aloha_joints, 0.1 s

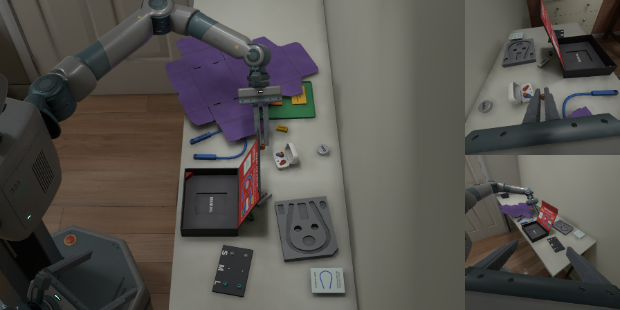R joints 60 59 -12 124 -64 82 1, 476 -219 318, 27 81 -52, 93 -36 -8, 128. L joints 96 73 -103 87 -44 59 -69, 631 420 61, 28 -68 -68, -92 -38 0, 10. Torso joints 577. Base. Camera 964 -679 1531, -22 56 -80, 95 32 -4
[1.671, 1.280, -1.793, 1.521, -0.770, 1.033, -1.212, 0.08, 1.054, 1.022, -0.216, 2.168, -1.119, 1.429, 0.012, 1.00, 0.577, 0.000, 0.000, 0.000]

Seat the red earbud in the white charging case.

[1.714, 1.348, -1.833, 1.714, -0.943, 0.816, -0.894, 0.06, 1.052, 1.022, -0.215, 2.169, -1.120, 1.428, 0.012, 1.00, 0.577, 0.000, 0.000, 0.000]
